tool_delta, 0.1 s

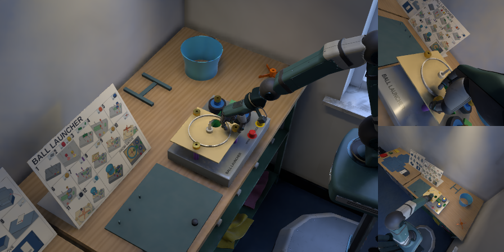R 161 1271 1154, 1 100 0, -97 1 26, 22, tips 14 20 125, 15 70 125, 6 43 74. Base. Camera 2249, 0 74 68, 100 0 0

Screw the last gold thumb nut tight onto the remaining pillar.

R508481499499500498495t501505500i500500500m500500500 B500500500
